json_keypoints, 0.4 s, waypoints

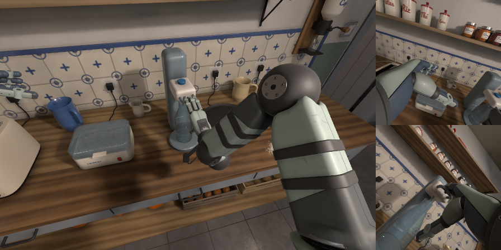R 581 -138 229, 88 12 -46, 45 5 89, 81, tips 13 -23 97, 18 107 93, 3 104 97, -11 106 93. L 483 218 465, 52 -73 -44, -82 -57 -2, 81, tips 13 10 103, 18 -89 104, 3 -89 105, -11 -90 102. Camera 132 -19 629, 70 -18 -69, -25 -97 0
{"right": {"points": [475.5, -151.6, 284.4, 558.5, -140.3, 184.8, 604.2, -135.2, 274.2], "thumb": [13.2, -22.6, 96.7], "index": [18.1, 107.1, 93.3], "middle": [3.2, 103.7, 97.2], "ring": [-10.6, 105.8, 92.9]}, "left": {"points": [420.3, 305.5, 517.3, 441.7, 188.9, 463.6, 524.2, 246.4, 465.9], "thumb": [12.6, 10.3, 103.3], "index": [17.8, -89.0, 104.3], "middle": [3.4, -89.5, 105.3], "ring": [-10.6, -90.1, 102.1]}}

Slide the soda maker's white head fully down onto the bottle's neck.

{"right": {"points": [476.0, -152.3, 259.0, 557.4, -141.0, 158.2, 604.5, -135.9, 246.9], "thumb": [13.1, -22.3, 96.9], "index": [17.0, 90.1, 101.7], "middle": [4.3, 97.8, 99.9], "ring": [-10.5, 95.0, 98.4]}, "left": {"points": [421.1, 305.3, 517.6, 442.5, 188.8, 463.7, 525.0, 246.3, 466.1]}}
